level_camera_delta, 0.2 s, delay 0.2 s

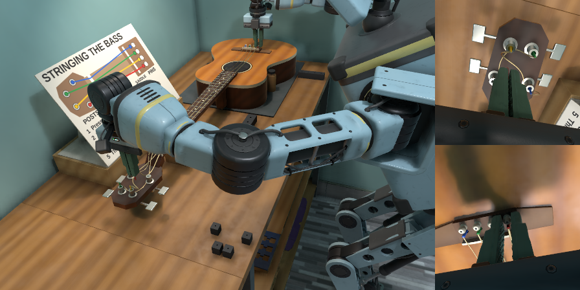R 134 546 1472, 2 100 0, 92 -2 -40, 11. L -244 531 653, 0 100 1, -91 -1 41, 2. Base. Camera 676, -4 59 81, 100 8 0

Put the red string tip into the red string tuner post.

R500500500500500500501 L514504517500500500498
